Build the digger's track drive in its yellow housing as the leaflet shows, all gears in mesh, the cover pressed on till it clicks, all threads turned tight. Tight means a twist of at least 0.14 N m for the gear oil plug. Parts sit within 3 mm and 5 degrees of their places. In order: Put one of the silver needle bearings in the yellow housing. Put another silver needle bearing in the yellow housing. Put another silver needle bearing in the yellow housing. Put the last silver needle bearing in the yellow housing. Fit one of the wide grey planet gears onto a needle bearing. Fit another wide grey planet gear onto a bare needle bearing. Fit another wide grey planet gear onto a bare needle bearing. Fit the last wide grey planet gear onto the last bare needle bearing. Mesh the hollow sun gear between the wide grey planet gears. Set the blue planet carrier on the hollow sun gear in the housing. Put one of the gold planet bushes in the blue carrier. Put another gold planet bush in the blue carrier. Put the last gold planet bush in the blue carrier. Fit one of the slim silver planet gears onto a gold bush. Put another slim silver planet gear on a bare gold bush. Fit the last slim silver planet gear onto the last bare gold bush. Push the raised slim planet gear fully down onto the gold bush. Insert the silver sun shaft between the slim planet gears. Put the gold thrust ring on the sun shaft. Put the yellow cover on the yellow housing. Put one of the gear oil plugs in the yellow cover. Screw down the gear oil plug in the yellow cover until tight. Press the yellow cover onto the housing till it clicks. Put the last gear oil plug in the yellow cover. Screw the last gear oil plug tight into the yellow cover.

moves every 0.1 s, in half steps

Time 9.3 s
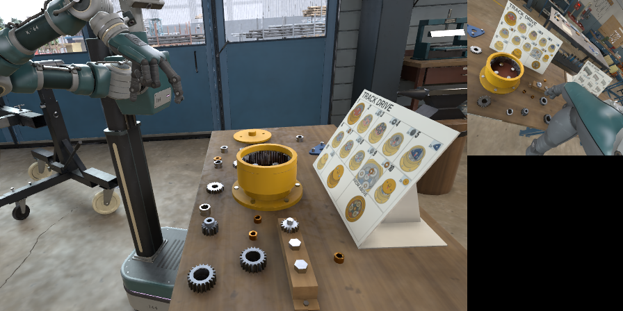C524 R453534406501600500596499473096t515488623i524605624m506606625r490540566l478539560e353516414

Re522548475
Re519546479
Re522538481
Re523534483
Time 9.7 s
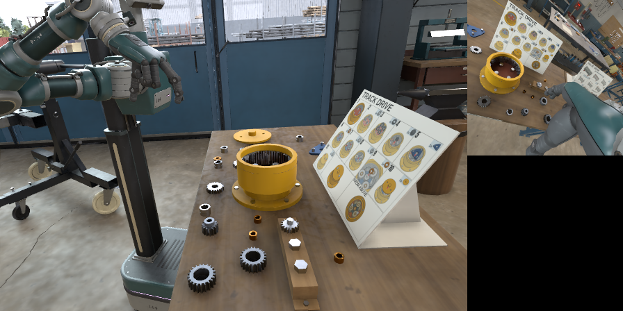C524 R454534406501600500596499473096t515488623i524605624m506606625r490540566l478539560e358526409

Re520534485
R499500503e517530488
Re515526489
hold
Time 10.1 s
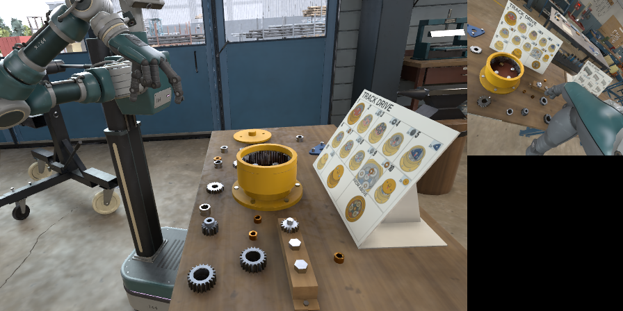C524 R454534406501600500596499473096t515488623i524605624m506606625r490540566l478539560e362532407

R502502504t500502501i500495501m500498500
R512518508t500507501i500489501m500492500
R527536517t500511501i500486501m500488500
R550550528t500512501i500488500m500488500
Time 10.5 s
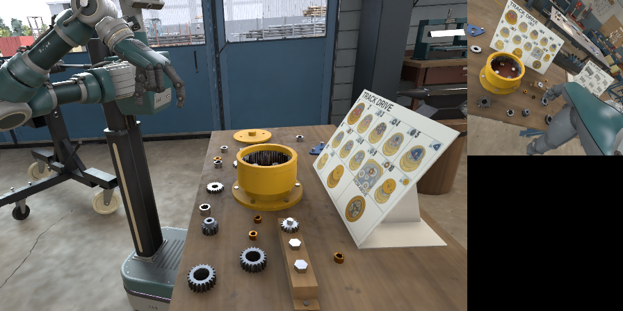C524 R456538407500600500596499473087t515494624i524595626m506599625r490540566l478539560e362532406

R570556539t500512500i500489500m500488500
R578558549t500512500i500489500m500488500
R579554555t500512500i500490500m500488500e568502470
R576552563t500505500i500496500m500494500e575500472
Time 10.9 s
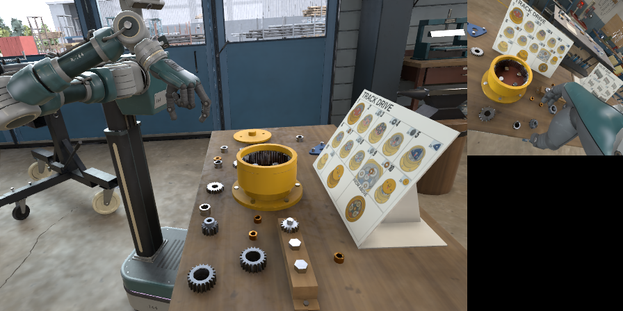C524 R471550416500600500596500474058t515509624i524581626m506584625r490540566l478539560e373532401

R573550566t500504500i500497500m500495500
R566550571498502501500t500503500m500497500
R562552576t500504500
R558550582496496500500t500510499i500495499m500495499r500500499l501500499
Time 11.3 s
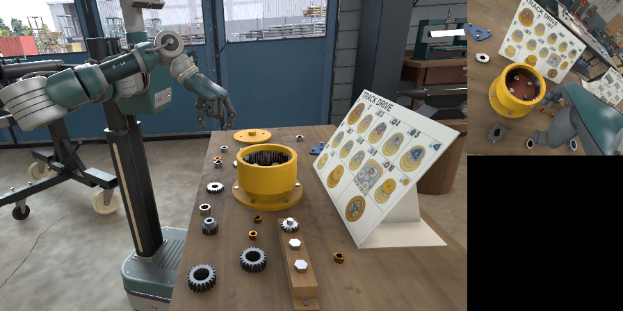C524 R486561431500600500596500473050t515514624i524578626m506579625r490540566l478539560e392532397

R550550585491492500500t500501500i500500499m500499500l501500500
R544550590487490501500t500499500i500501500
R537550595486488502500e611502508
R529550596486488502500e610498517
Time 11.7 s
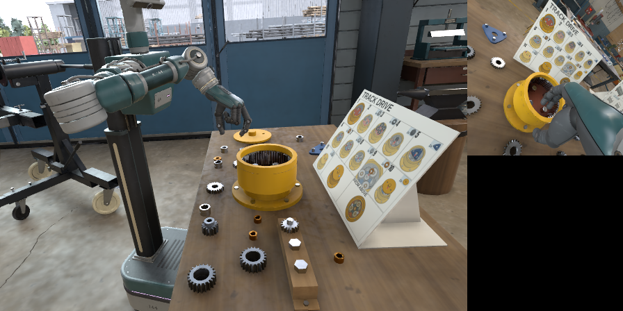C524 R495572449499600492598500480047t515516624i524578625m506578625r490540566l479539559e415534397

R521548598486488502500e610508526
R514548601486486502500
R508548603486486502500e614514546
R497548604485486500500e610514557
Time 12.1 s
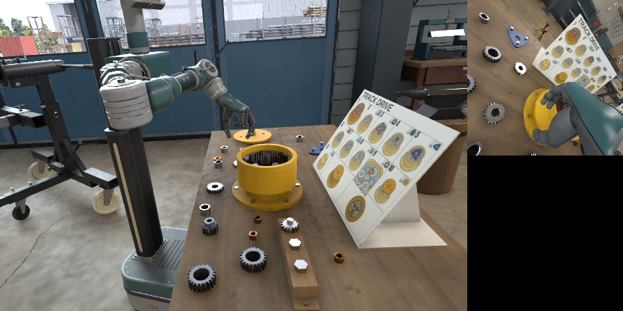C524 R499582469498598482599500490048t515515624i524578625m506578625r490540566l479539559e440536405

R488546603483486501500e610516566
R480544603483486501500
R474544601485486500500
R468540601487486499500e591518598
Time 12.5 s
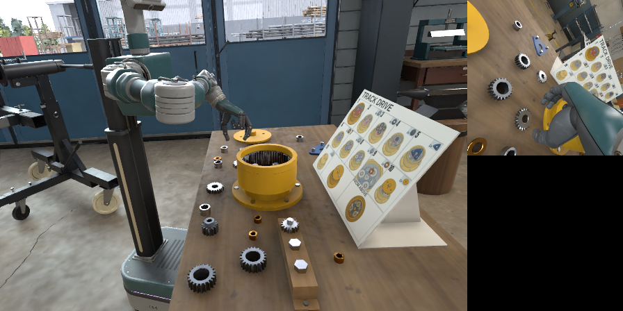C524 R495592490500596471600500500048t515515624i524578625m506578625r490540566l479539559e462541421

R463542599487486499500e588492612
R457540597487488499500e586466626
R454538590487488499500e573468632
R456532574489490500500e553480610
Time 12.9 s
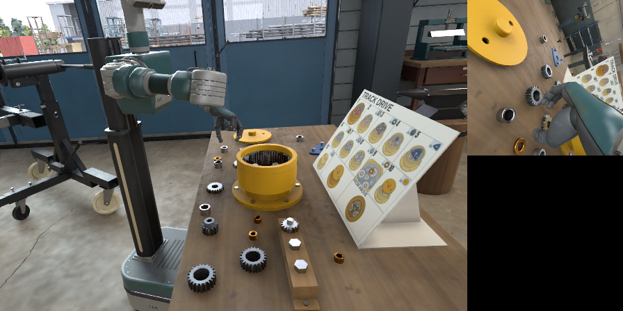C524 R487600509504593462600500509048t515515624i524578625m506578625r490540566l479539559e480537446

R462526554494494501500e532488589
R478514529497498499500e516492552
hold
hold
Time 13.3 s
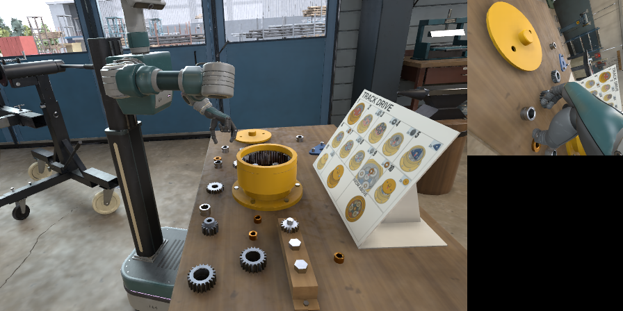C524 R482604517505591460599499512048t515515624i524578625m506578625r490540566l479539559e485535459

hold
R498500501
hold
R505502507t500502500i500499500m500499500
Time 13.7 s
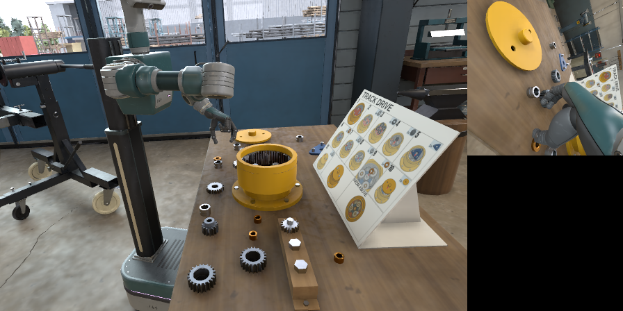C524 R482604516505591460599500512048t515515624i524578625m506578625r490540566l479539559e485535459

R522506515t500509499i500496499m500496499r500500499l500500499
R536510522t500503500i500499500m500499500r500501500l500500501
R542510527t500499500i500499500r500500501l500500501
R542514527t500497500r500500501l500500501
